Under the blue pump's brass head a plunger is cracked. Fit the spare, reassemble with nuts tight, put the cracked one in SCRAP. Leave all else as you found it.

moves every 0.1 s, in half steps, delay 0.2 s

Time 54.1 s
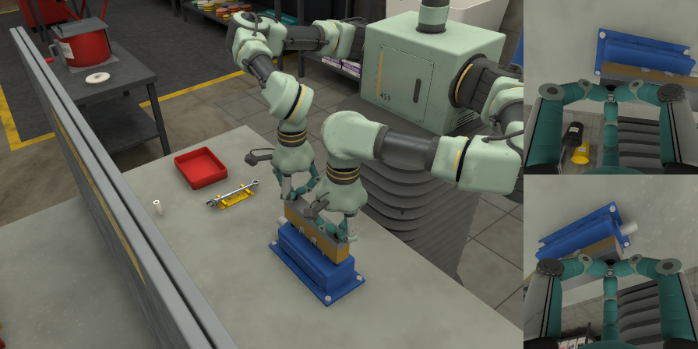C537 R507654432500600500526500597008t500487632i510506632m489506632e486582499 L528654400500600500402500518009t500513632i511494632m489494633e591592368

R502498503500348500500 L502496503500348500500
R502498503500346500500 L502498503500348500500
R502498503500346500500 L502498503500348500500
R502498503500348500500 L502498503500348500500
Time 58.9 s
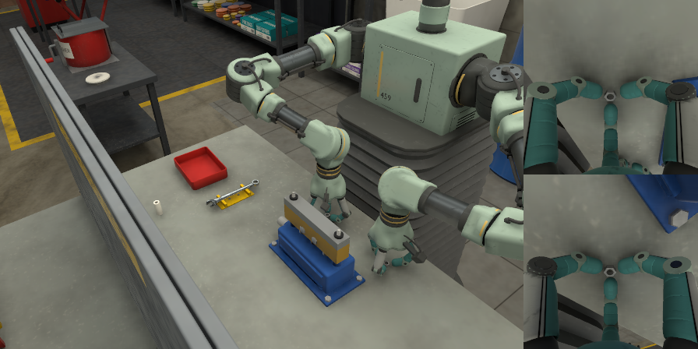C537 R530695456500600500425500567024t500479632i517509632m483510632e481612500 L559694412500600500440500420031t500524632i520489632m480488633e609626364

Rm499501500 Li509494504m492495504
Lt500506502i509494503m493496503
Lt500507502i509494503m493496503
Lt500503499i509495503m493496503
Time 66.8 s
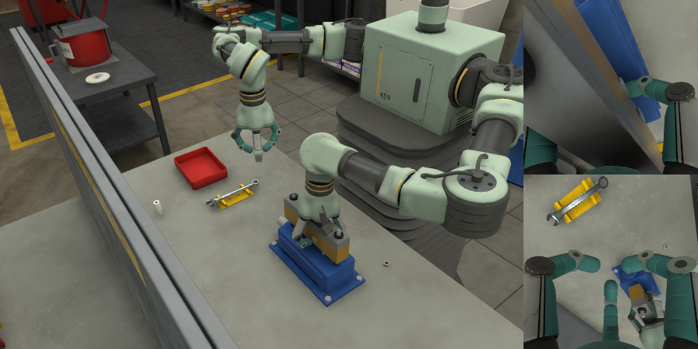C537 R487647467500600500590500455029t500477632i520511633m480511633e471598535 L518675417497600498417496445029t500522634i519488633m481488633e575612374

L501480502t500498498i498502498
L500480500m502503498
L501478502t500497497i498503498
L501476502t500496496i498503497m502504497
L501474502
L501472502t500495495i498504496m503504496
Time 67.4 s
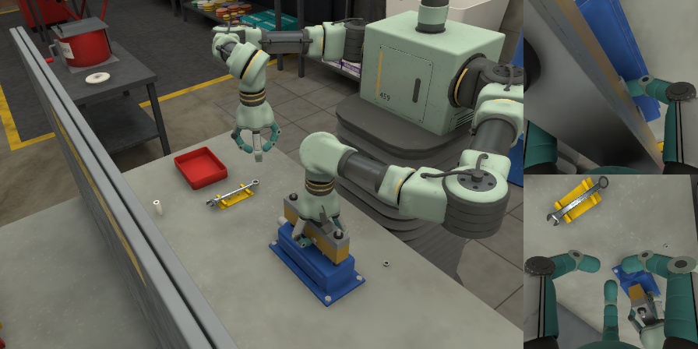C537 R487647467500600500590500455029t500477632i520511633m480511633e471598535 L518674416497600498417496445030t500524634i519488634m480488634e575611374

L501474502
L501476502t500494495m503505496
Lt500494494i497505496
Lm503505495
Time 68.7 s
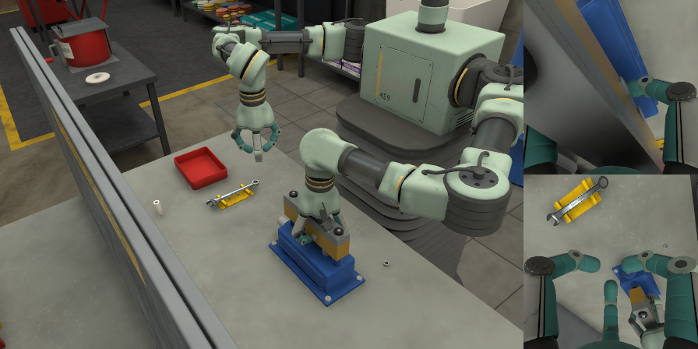C537 R487647467500600500590500455029t500477632i520511633m480511633e471598535 L519672416497600498417496445028t500523633i519489632m481488633e575610374

L501434502t500492494
L501432502m504507496
L501432502
L501432502
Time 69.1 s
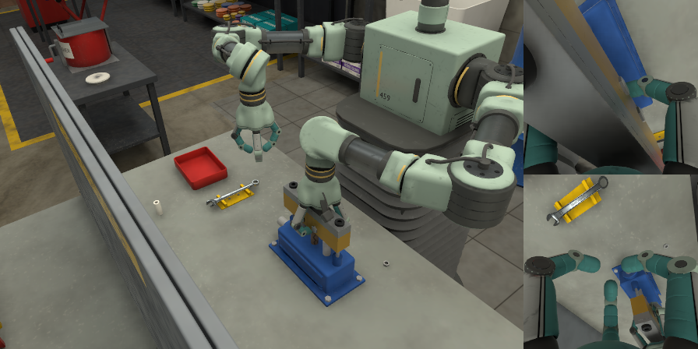C537 R487647467500600500590500455029t500477632i520511633m480511633e471598535 L519665416497600498417496445028t500522633i519489633m481489633e575606374

L501434502
L501434502t500492493
R504496500 L502434499
R508496493 L508432491i496506496
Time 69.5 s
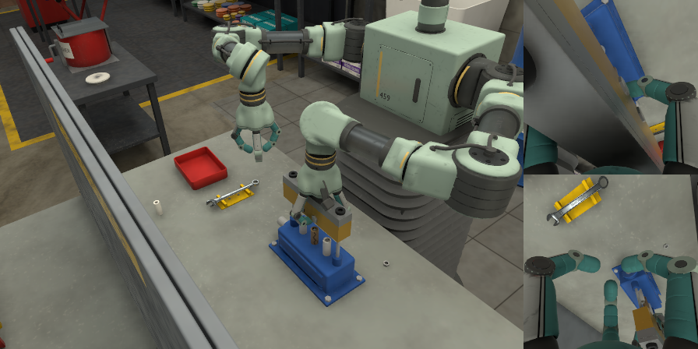C537 R487647467500600500590500455029t500477632i520511633m480511633e471598535 L519657416497600498417496445028t500522633i519489633m481489633e575601374

R525496467 L527442466
R543496438 L546456439t500491493
R559496413 L563470413
R567496400 L572478401i497505497m504506495
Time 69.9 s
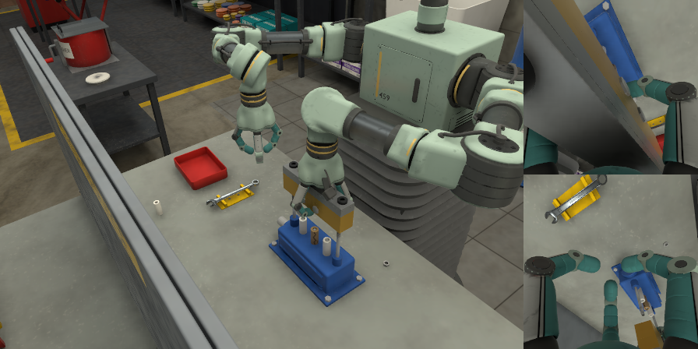C537 R488647464500600500590499455029t500477632i520511633m480511633e471598533 L520650414497600498417496445027t500522633i518490632m481490633e577595374

R569496396 L574480396
R569498396 L573480398
R568498397 L571480399
R568498397 L572480401i497505497
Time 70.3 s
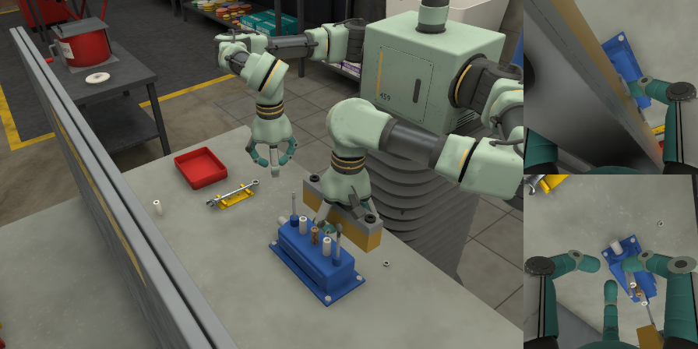C537 R498647448500600500590500456029t500477632i520511633m480511633e475598517 L530649398497600498417496445027t500522633i518490632m481490632e592594367

R569496399 L572480401t500491494m504505496
R569496399 L571482399t500490494
R567496400 L571480399i497504497
R564496406 L568480406
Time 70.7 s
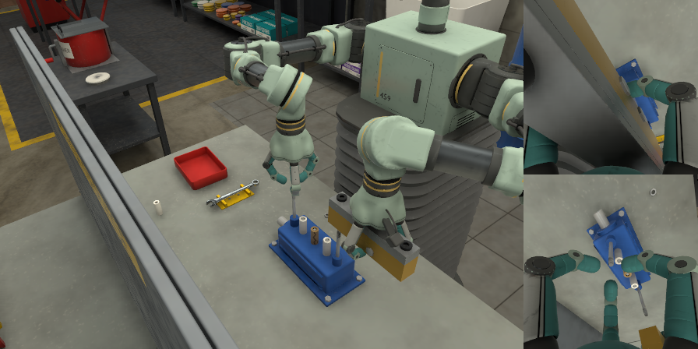C537 R508647431500600500590500455029t500477632i520511633m480511633e482597499 L541648382497600498417497445027t500522633i518490632m481490632e609594363

R546496435 L551482432m504505496
R526496465498500501500
L511482491
Li497505497
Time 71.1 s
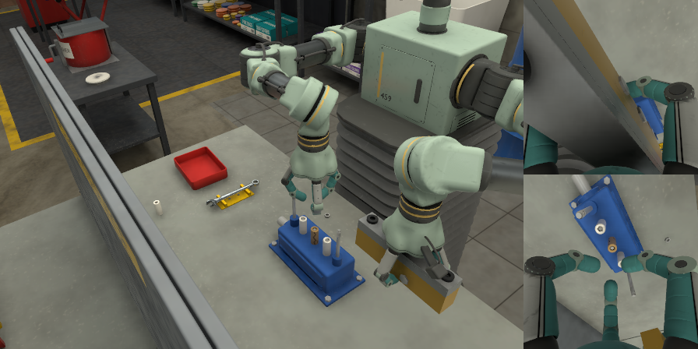C537 R517647417500600501590500455029t500477632i520511633m480511633e493596484 L551648367497600499417496445026t500521633i519489633m482490632e622595362

R501496506 Lt500492494
Lm504505497
Lt500493493i497505496
hold
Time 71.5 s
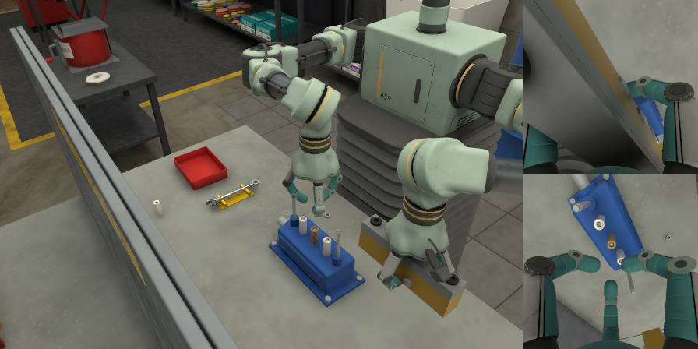C537 R517647416500600500589500455029t500477632i520511633m480511633e494596483 L551648366497600498417497445026t500520633i519489633m482490632e623595362

hold
Lt500493494
hold
Lt500494495m503505496
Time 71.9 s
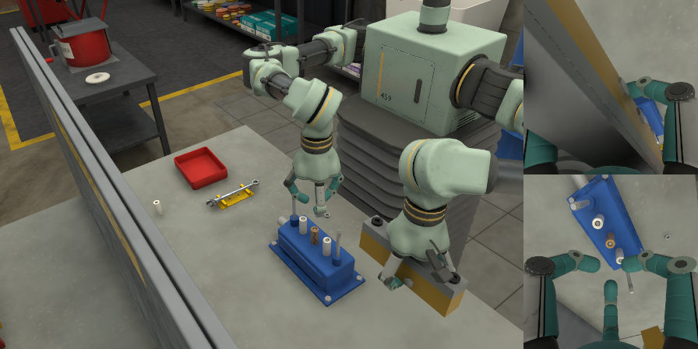C537 R518647416500600500590500455029t500477632i520511633m480511633e494596483 L552648366497600498417497445026t500520632i519490633m482489633e624595362

hold
Li497504496
R503502505
R501530506 Lt500494496
R501562506e498556497
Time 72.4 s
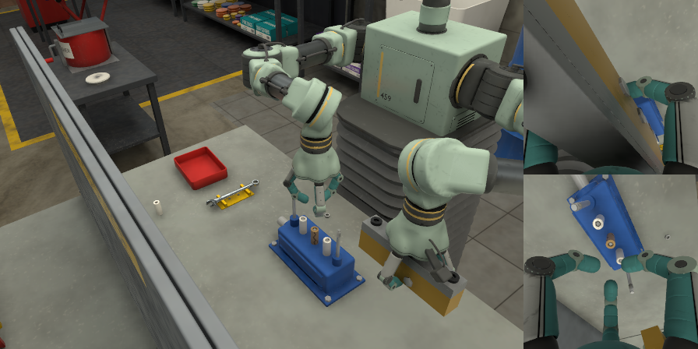C537 R517647416500600500590500455029t500477632i520511633m480511633e494596483 L551648366497600498417496445026t500521632i519490633m481489633e623595362

R500582507 Li496504497
R501584506
R500574504
R503562505 Lt500494495
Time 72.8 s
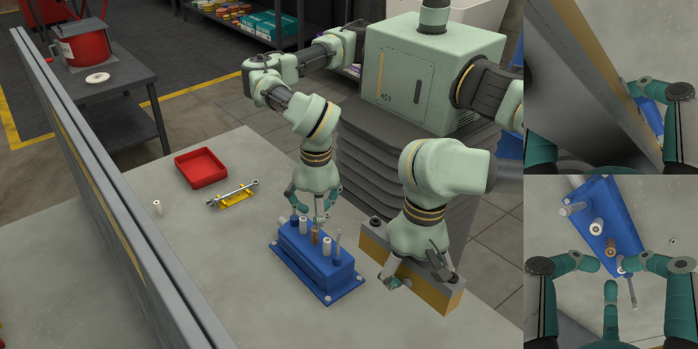C537 R517657416500600500590500455029t500477632i520511633m480511633e493602483 L552648366497600498417497445027t500521633i519490632m481489633e623595362

R503552505 Lm504504495
R503542505
R501528506
Li497503497
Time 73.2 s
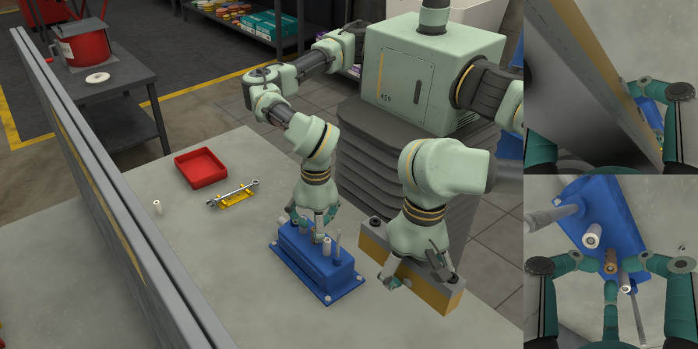C537 R517667416500600500590500455029t500477632i520511633m480511633e493610483 L551648366497600498417497445027t500521633i518490633m481490633e623595362

hold
hold
hold
hold
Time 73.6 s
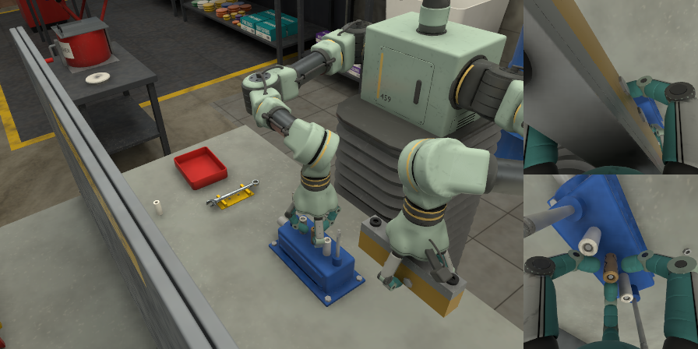C537 R517670416500600500590500455029t500477632i520511633m480511633e493613483 L551648366497600498417497445027t500521633i518489633m481490632e623595362

Lm503504496
Lm503504497
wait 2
Rt500505500i496498500m504497500
hold
Rt500505500i496498500m504497500 Lm504504497
Rt500504500i495497500m505498500
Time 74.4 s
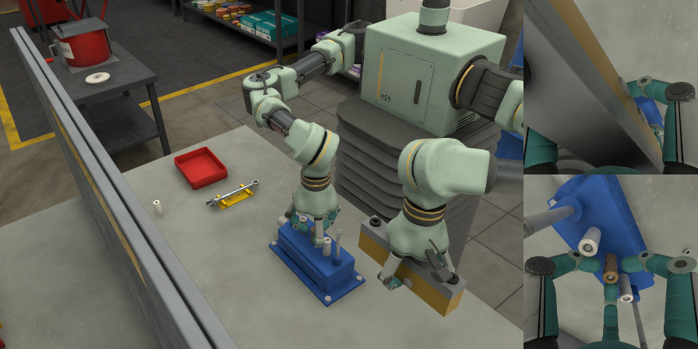C537 R517670416500600500590500455028t500478632i519511633m481511633e493613483 L551648366497600498417497445027t500521633i518489633m481489632e623595362

Rt500503500m505498500
Rt500503500i496497500m505498500
Rt500499500i499499499m501499499 Lt500495495
R503496505t500502498i495498497m504497497 Li498504496
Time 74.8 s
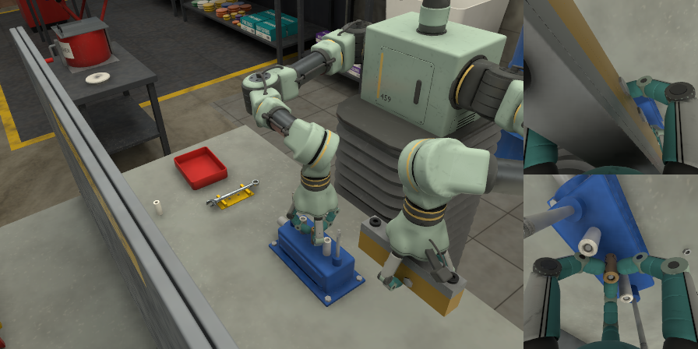C537 R517670416500600500590500455016t500484633i514508633m486508633e493613483 L551648366497600498417497445027t500521633i518489633m481489633e623595362

Rt500505496i491496494m508495494
Rt500508495i489494492m510494492
R501490506 Lt500494495
R501480506i491495493 Li497503497
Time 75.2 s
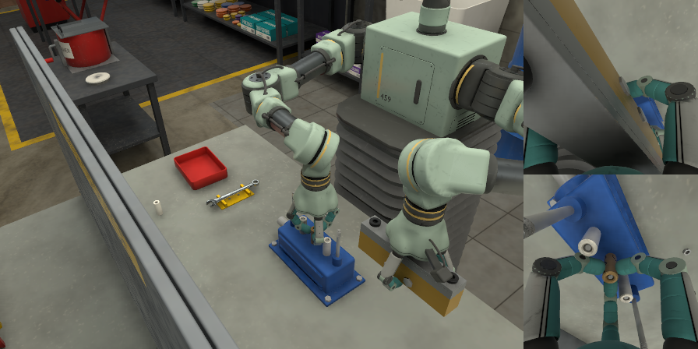C537 R517670416500600500590500455014t500484632i513507632m487507632e493613483 L551648366497600498417497445027t500522633i519490632m481489633e623595362

R501468506m509495494 Lm504503496
R501454506 Li497503498
R501444506i491495494
R501436506
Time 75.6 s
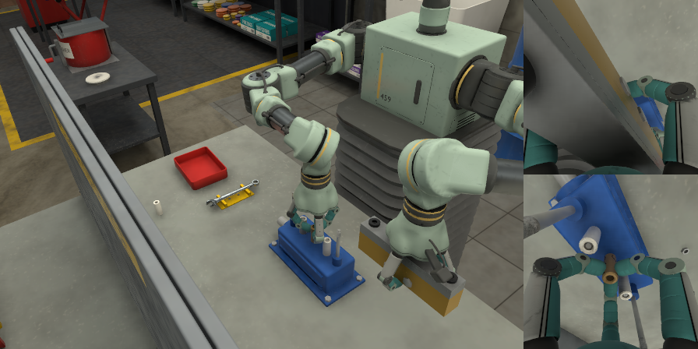C537 R517668416500600500590500455013t500485632i512507632m488507632e493611483 L551648366497600498417497445027t500522633i519490632m481489633e623595362

R515438514
R538444531 Lm503504496
R565478548
R585528560 Lt500493495
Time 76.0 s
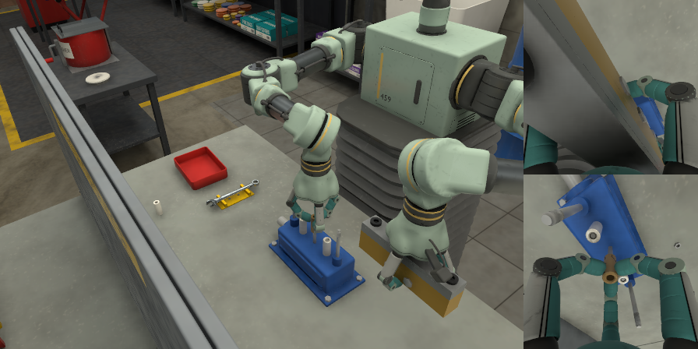C537 R518660417500600500590500455013t500485632i512507632m488507632e493606483 L551648366497600498417497445027t500522633i519490633m482489633e623595362

R593576566
R596608567e508602498
R590620564e513612499
R585622560
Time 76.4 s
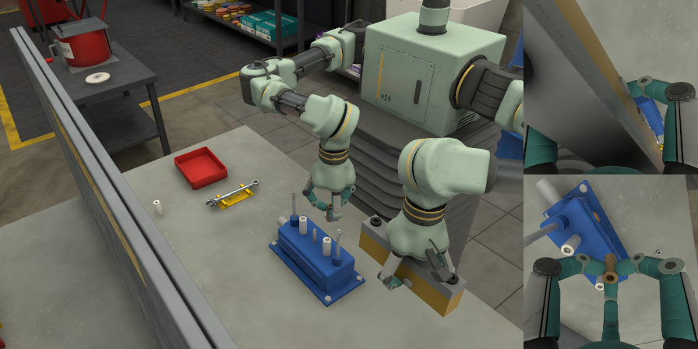C537 R529661424500600500589500455013t500485632i512507632m488507632e492608484 L552648366497600498417497445027t500521633i519489633m482489632e623595362

R567608549
R544586532
R523558519
hold
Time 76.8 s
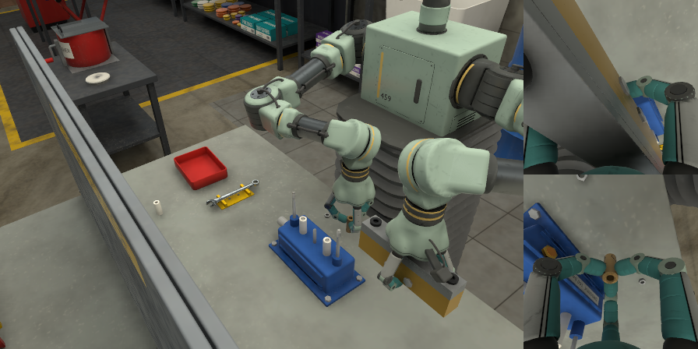C537 R542680433500600500589500455013t500485632i512507632m488507632e494625484 L551648366497600498417497445027t500521633i519489633m482489632e623595362

R503512505 Lm503505496
Rm508493494
Lt500494494
hold
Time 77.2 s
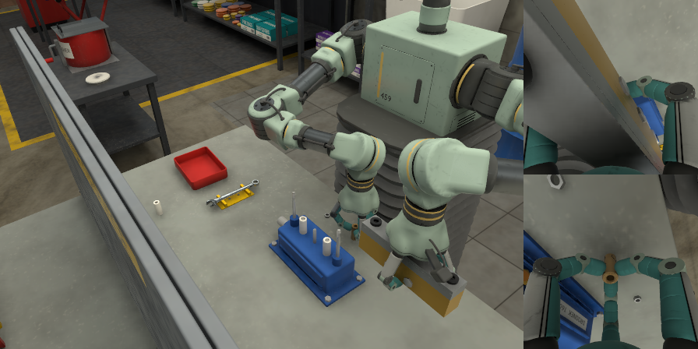C537 R545688435500600500590500455013t500485632i512507632m488507632e495630485 L551648366497600498417497445027t500521633i519489633m482489632e623595362

hold
Rt500503498i495497497m505497497 Lt500494495
Rt500501500i499500500m501500500 Li496503497
Rt500498500i501501500m499501500
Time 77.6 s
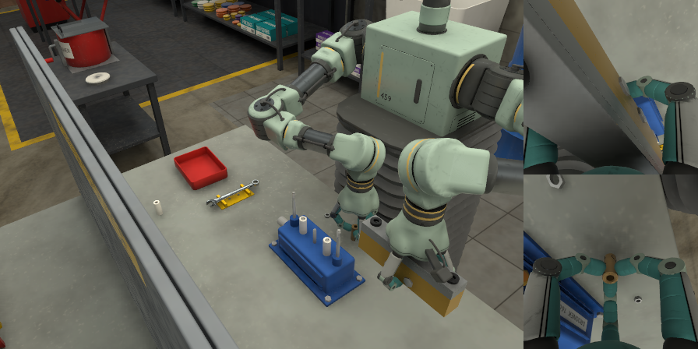C537 R545688434500600500590500455013t500485632i512507632m488506632e495631485 L551648366497600498417497445027t500521632i519489633m481489632e623595362

Rt500497500i502501500m498501500
Rt500496499i503502499m497502499 Lt500495495
Rt500494501i506504500m494504500 Li497504497
Rt500496500
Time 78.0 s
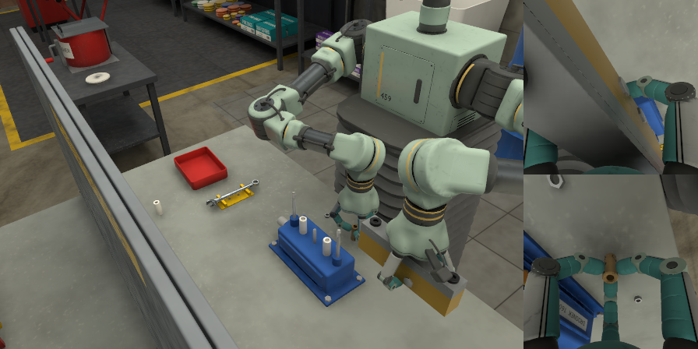C537 R545688434500600500590500455016t500483632i514508632m486508632e495631485 L551648366497600498417497445027t500521632i518489633m481490632e623595362

Rt500497501 Lt500494496m504504497
hold
Lm504503497
hold
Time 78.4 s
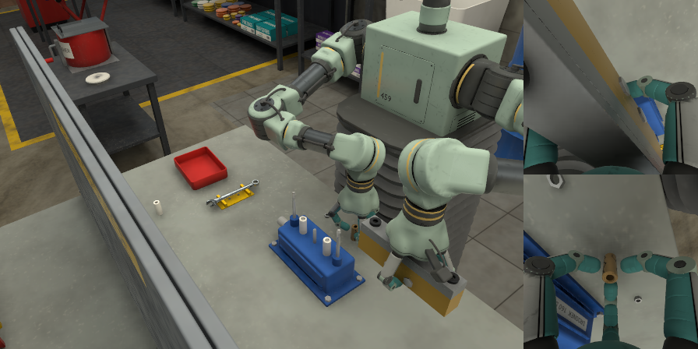C537 R545688434500600500590500455028t500478632i519511632m481511632e495631485 L551648366497600498417497445027t500522632i518489633m481490633e623595362

Li498504497
R500490504 Lt500494495m504504496
R501478506
R501468506
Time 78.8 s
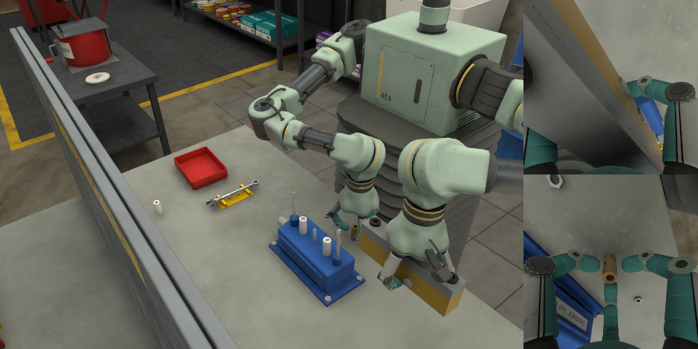C537 R545688434500600500590500455030t500477633i520512633m480511632e495631485 L551648366497600498417497445027t500522633i518489633m481489633e623595362

R503462505
R492450507
R475428509498500501500
R450406517499502503500
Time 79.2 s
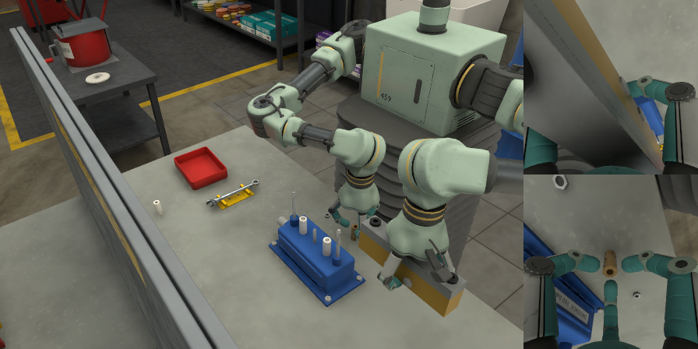C537 R545685435500600500589500455030t500477633i520512633m480511632e495628484 L551648366497600498417497445027t500522633i519489633m481489633e623595362

R423392526498502504500
R401384532498504504500
R389380536498504504500 Li497503497
R383380537498504504500
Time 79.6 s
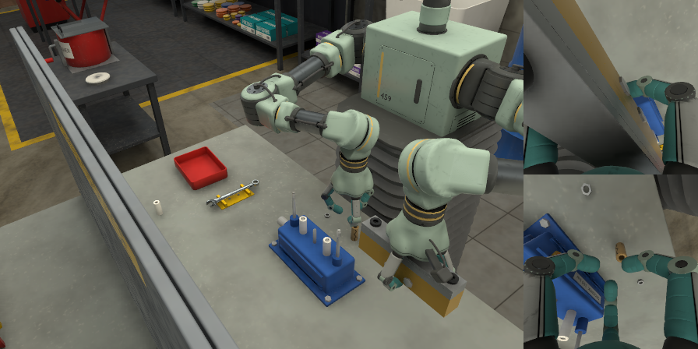C537 R538673436499600500589501455030t500477633i520512633m480511632e491619487 L552648366497600498417497445027t500522633i519489633m481489633e623595362

R380382536498504504500
R372400538499504505500
R363428542497504506500 Lm503504495
R353466545497504506500
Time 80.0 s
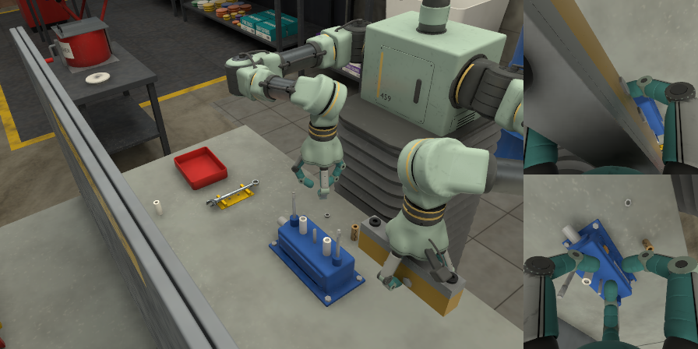C537 R520655441497600498588502453030t500477633i520512633m480511632e482604499 L551648366497600498417497445027t500522633i519489633m481489633e623595362

R348504545
R347532546498504504500
R347548546499504505500
R347554546497504506500 Lt500494494m503504497
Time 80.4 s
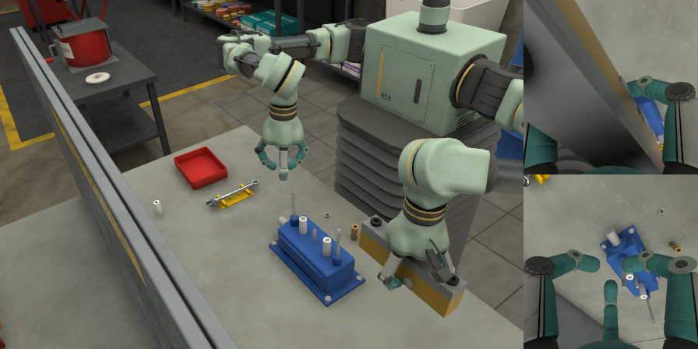C537 R498647447495600497587503451030t500477633i520512633m480511632e476597514 L552648366497600498417497445027t500522633i519489633m482489632e624595362

R347554546497504506500
R347552546497504506500
R345554547497504506500 Lt500494495
R345554547497504506500 Lm503504497
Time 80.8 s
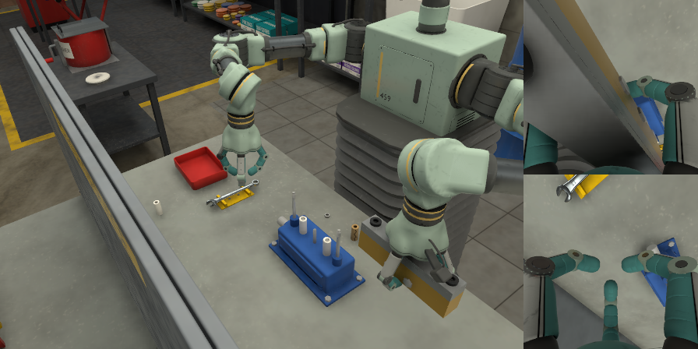C537 R474655453492600496586504449030t500477633i520512633m480511632e472601526 L551648366497600498417497445027t500521632i519489633m481489632e624595362

R345554547496504505500
R347554546496504505500 Lm503504498
R347554546497504506500
R353552545497504506500
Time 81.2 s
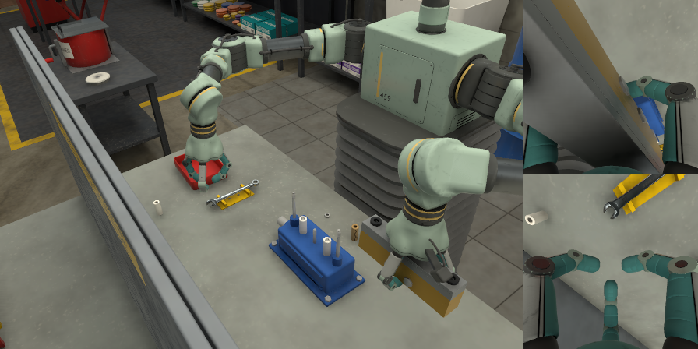C537 R449664460490599495585506448030t500477633i520512633m480511632e471606532 L551648366497600498417497445027t500521632i519489633m481489632e624595362

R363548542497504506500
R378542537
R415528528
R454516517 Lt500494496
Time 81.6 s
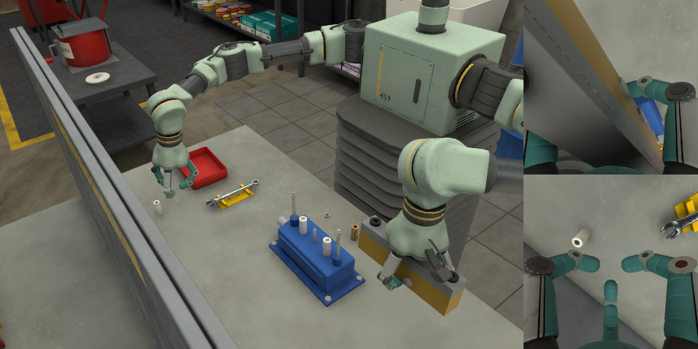C537 R425673466488599494584507446030t500477633i520512633m480511632e471611530 L551648366497600498417497445027t500521632i519489633m481489633e624595362

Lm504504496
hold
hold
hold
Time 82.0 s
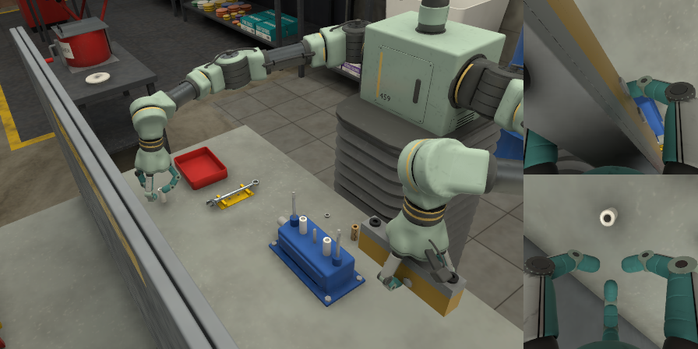C537 R414677469487599493583507445030t500477633i520512633m480511632e473613524 L551648366497600498417497445027t500522633i519489633m481489633e624595362

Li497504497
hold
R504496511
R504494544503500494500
